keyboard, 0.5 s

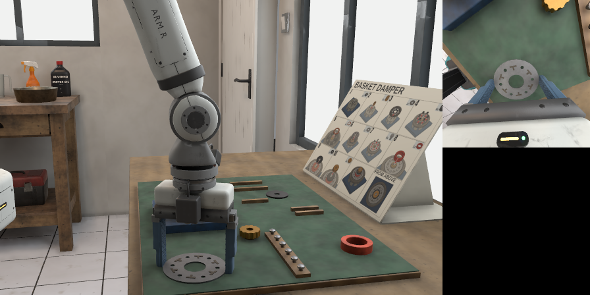R -39 311 635, 0 100 0, 98 0 -20, 97. Base. Camera 1155, 0 21 98, 100 0 0

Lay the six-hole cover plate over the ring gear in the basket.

> r14 w1 x10
